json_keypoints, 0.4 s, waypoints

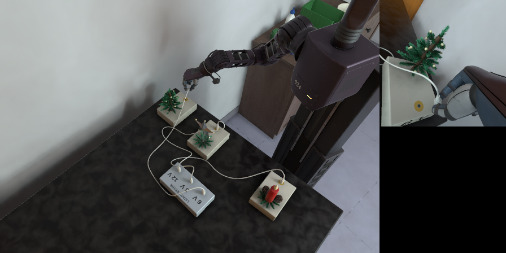R 383 -366 1101, 18 -7 -98, 90 -40 19, 2, tips 12 29 105, 13 49 106, 6 37 56, -8 34 51, -18 34 45. Base. Camera 747 438 2071, -24 -52 -82, -91 42 0
{"arm": {"points": [361.5, -358.4, 1218.4, 373.3, -361.9, 1098.5, 392.7, -370.6, 1102.6], "thumb": [12.0, 28.7, 105.2], "index": [13.1, 49.0, 106.5], "middle": [5.6, 36.9, 56.3], "ring": [-7.9, 34.3, 50.6], "little": [-17.8, 33.8, 45.5]}, "base": [0.0, 0.0, 0.000]}

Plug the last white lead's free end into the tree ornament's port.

{"arm": {"points": [354.4, -388.4, 1217.8, 378.5, -361.9, 1102.8, 395.0, -373.0, 1105.5], "thumb": [13.1, 36.9, 102.9], "index": [14.1, 42.0, 104.5], "middle": [5.6, 36.8, 56.9], "ring": [-8.0, 33.6, 51.1], "little": [-17.5, 33.8, 45.4]}, "base": [-0.5, 0.0, 0.000]}
